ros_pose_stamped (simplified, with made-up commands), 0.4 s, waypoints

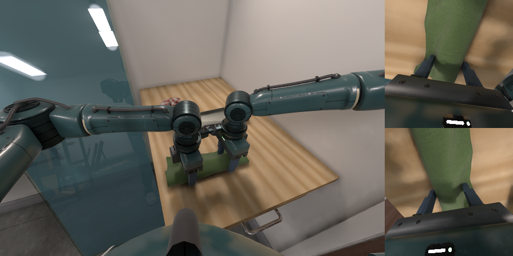R 412 -126 837, 0 -1 -100, 95 30 0, 64. L 372 1 837, 0 0 -100, -96 -29 0, 67. Base. Head -2 42. Camera 113 -3 1249, 74 -3 -67, -4 -100 0
right_pose: {position: {x: 0.4117, y: -0.1260, z: 0.8374}, orientation: {x: 0.592, y: 0.806, z: -0.003, w: 0.002}}
right_gripper: {position: 0.0644}
left_pose: {position: {x: 0.3716, y: 0.0010, z: 0.8371}, orientation: {x: -0.803, y: 0.596, z: 0.003, w: 0.001}}
left_gripper: {position: 0.0674}
base: {forward: 0.0000, left: 0.0000, turn_left: 0.000}
head: {pan: -0.037, tilt: 0.731}

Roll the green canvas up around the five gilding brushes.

right_pose: {position: {x: 0.4116, y: -0.1263, z: 0.8373}, orientation: {x: 0.593, y: 0.805, z: -0.004, w: 0.002}}
right_gripper: {position: 0.0585}
left_pose: {position: {x: 0.3714, y: 0.0010, z: 0.8371}, orientation: {x: -0.803, y: 0.596, z: 0.004, w: 0.000}}
left_gripper: {position: 0.0614}
base: {forward: -0.0001, left: 0.0002, turn_left: 0.000}
